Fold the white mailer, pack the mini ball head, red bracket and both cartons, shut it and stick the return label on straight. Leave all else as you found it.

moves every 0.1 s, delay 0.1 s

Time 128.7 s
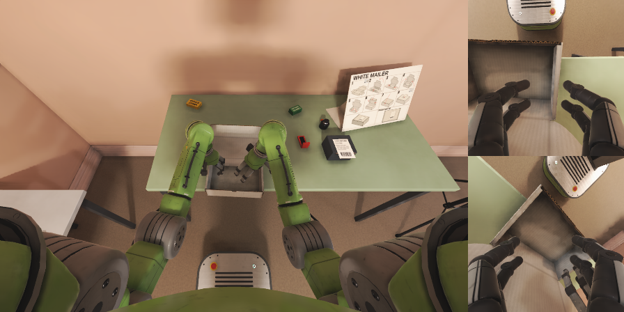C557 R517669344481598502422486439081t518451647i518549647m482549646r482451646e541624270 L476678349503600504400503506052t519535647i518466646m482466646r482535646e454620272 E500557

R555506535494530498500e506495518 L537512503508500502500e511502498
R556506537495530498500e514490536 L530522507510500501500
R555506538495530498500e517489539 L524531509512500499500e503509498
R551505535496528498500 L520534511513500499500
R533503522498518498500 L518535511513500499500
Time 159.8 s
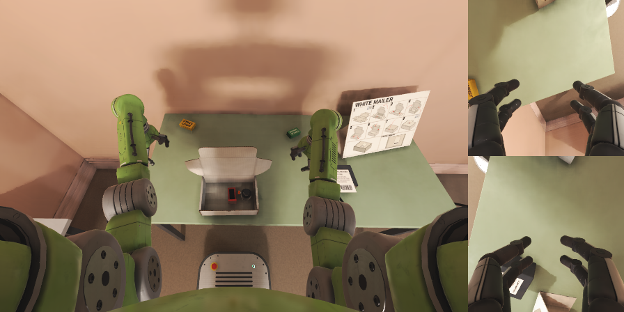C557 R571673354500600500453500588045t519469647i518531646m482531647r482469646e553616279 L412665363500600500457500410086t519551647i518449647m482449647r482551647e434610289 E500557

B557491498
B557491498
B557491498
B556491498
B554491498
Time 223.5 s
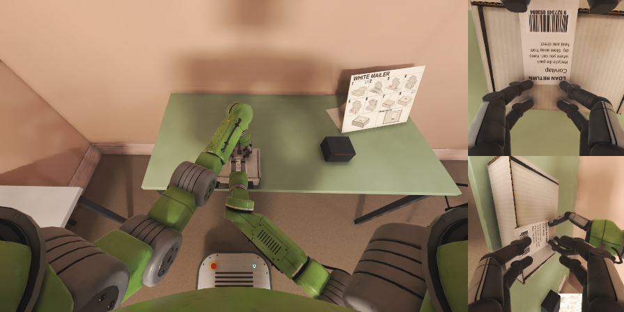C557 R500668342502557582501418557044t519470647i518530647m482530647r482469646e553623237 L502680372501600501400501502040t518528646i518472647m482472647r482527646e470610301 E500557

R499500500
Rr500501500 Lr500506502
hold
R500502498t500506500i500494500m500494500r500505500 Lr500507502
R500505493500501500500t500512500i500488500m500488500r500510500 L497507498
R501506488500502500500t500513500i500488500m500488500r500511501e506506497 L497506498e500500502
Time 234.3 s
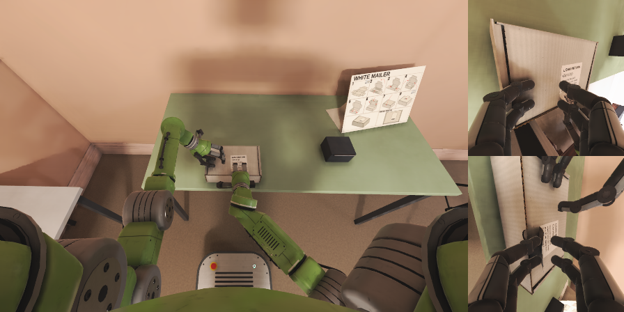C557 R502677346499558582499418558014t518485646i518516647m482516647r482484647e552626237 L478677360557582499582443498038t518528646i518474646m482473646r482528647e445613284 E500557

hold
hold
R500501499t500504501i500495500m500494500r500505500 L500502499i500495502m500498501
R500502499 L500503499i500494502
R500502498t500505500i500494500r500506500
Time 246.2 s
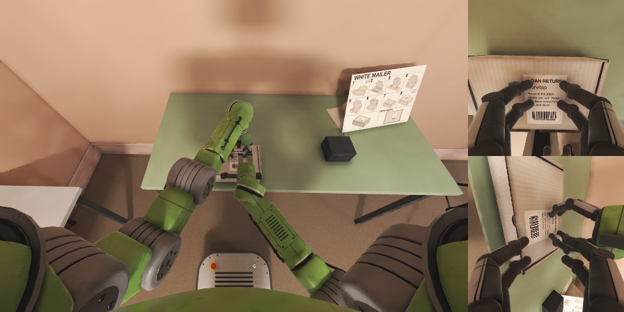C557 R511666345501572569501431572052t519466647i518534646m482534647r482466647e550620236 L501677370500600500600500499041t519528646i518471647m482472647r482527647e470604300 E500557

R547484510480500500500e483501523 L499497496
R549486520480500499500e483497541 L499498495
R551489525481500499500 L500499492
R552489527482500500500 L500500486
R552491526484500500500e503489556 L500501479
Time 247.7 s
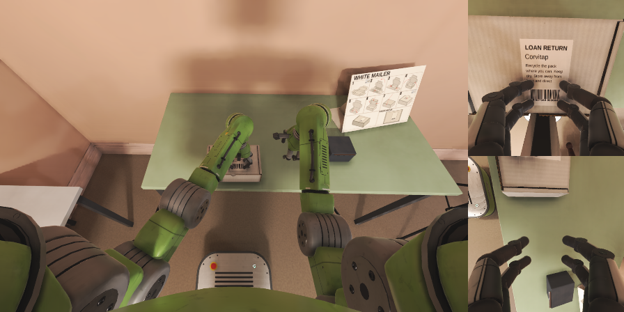C557 R553657361500597526501474597053t519466647i518534646m482534647r482466647e546615269 L500679357500600500600500499040t519528646i518472647m482472647r482527647e466609287 E500557

L482497504
L485506501
L493511500
L498510500
L500506500
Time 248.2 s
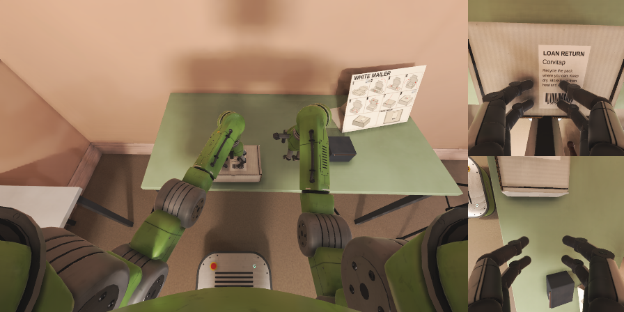C557 R554657361500597526501474597053t519466647i518534646m482534647r482466647e547615270 L495680359501600500600499499039t519528646i518473646m482472647r482527647e464610288 E500557

L500499502
L500492507499500500500m500501500
L500490517
L499494523
L499500523
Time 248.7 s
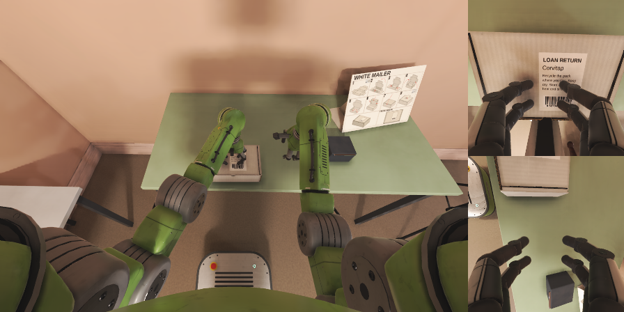C557 R553657360500597526501474597053t519466647i518534646m482534647r482466647e547615269 L495678365500600499600500499040t519528646i518472647m482472647r482527647e465606293 E500557

L500503519
L500507512
L499510504
L499508500
L499508498
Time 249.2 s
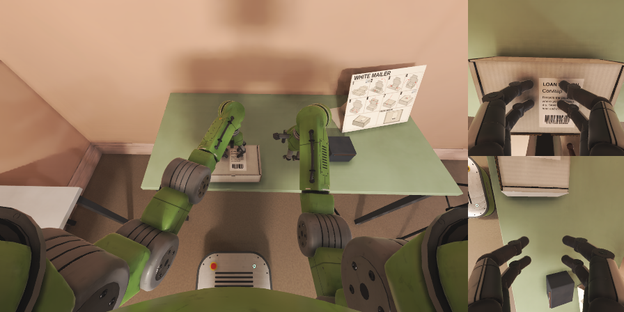C557 R553657360500597526501474597053t519466647i518534646m482534647r482466647e546615270 L495679371500600500600500499040t519528646i518472646m482473647r482527647e467605300 E500557

Lt500500501
hold
Lm500499500r500501500
hold
R499500500 Lt499500501
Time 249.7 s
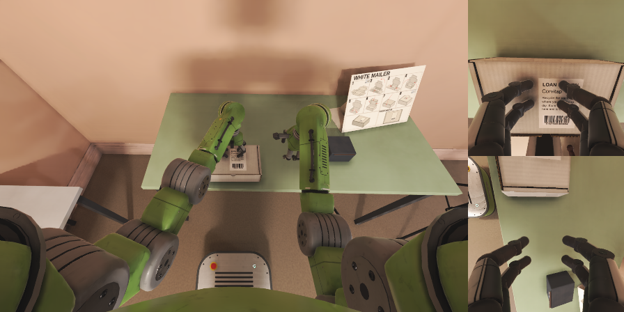C557 R553657361500597526501474597053t519466647i518534646m482534647r482466647e547615270 L495679372501600501600499499039t518527646i518472646m482472646r482528646e467605301 E500557

R499500501
Li500500502
Lt500501501
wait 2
L498490497t501507500i500494501m500496500r500504500
L494473497t501514500i500487501m500490500r500510500e497493498
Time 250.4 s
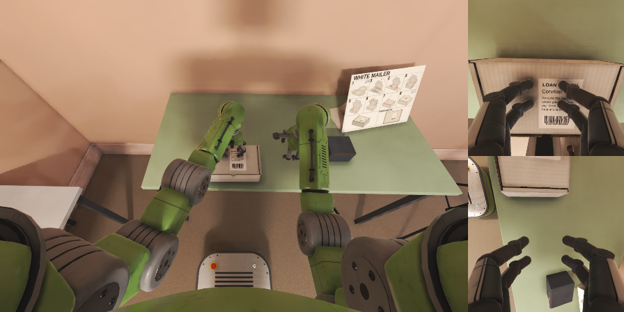C557 R553657361500597526501474597053t519466647i518534646m482534647r482466647e547615270 L494678371500600500600500499041t518529647i518472647m482471647r482529646e466605300 E500557

L480463499t500514499i500485499m500488500r500512500
L464468496t500508499i500491499m500490500
L449474495t500502500
L439479495
L436482496
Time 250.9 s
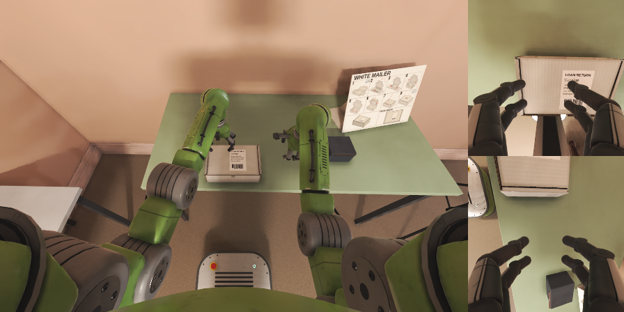C557 R553657361500597526501474597053t519466647i518534646m482534647r482466647e547615270 L472663370501600500600499499066t519541647i518459647m482459647r482540646e457602295 E500557

R499500500 L436482497
L436481497
L441483496e478496499
L462488496e486498501
L485495497e495500502
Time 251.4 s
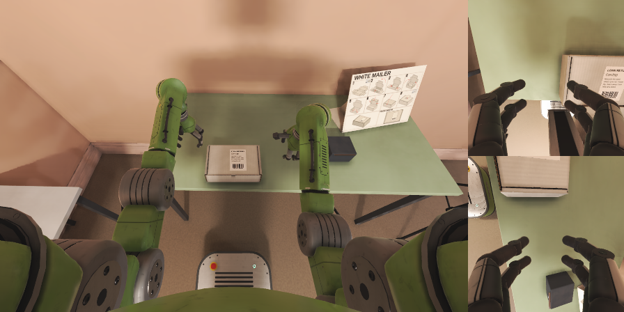C557 R553657361500597526501474597053t519466647i518534646m482534647r482466647e547615269 L446655369501600500600499499066t519541647i518459647m482459647r482540646e446600292 E500557

hold
L501500499
hold
hold
hold
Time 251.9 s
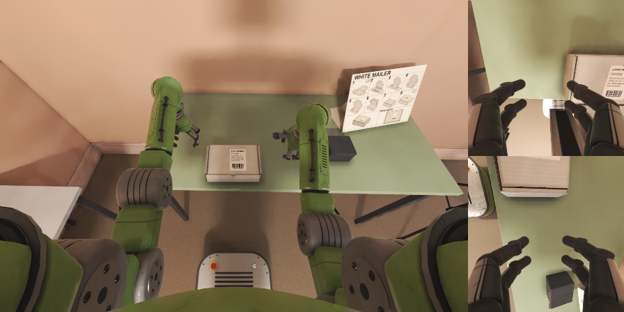C557 R553657361500597526501474597053t519466647i518534646m482534647r482466647e547615269 L445655369501600499600499499066t519541647i518459647m482459647r482540646e445600292 E500557

hold
hold
hold
hold
hold
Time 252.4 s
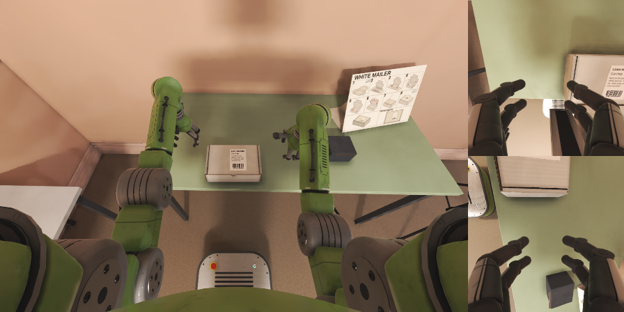C557 R553657361500597526501474597053t519466647i518534646m482534647r482466647e547615269 L446655369501600499600499499066t519541647i518459647m482459647r482540646e446600292 E500557

hold
hold
hold
hold
hold
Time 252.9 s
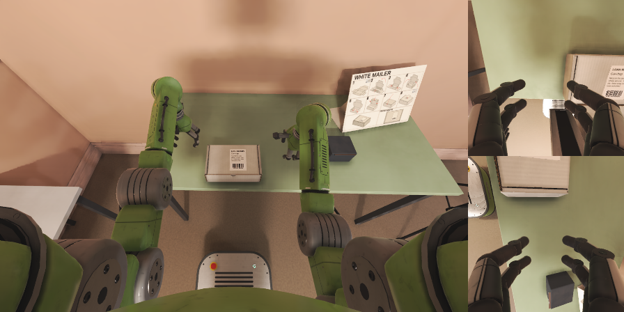C557 R553657361500597526501474597053t519466647i518534646m482534647r482466647e547615269 L446655369501600499600499499066t519541647i518459647m482459647r482540646e446600292 E500557

done
